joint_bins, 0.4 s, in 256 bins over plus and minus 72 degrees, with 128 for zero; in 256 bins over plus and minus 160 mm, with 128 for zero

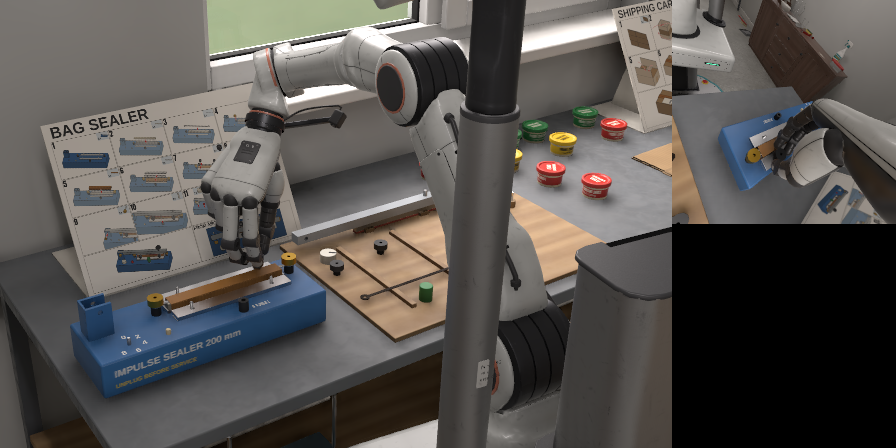R joints -5 33 78 -8 113 -167, 579 142 104, 0 0 -100, -65 76 0, 18, tips 22 46 176, 35 86 178, 9 85 177, -14 61 80, -31 59 73. Torso joints 388. Base. Camera -729 631 887, 80 -39 -47, -43 -90 1

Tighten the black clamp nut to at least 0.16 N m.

128 128 128 128 128 128 42 128 127 128 128 130 128 128 130 128 128 126 130 128 126 130 128 128 128 128
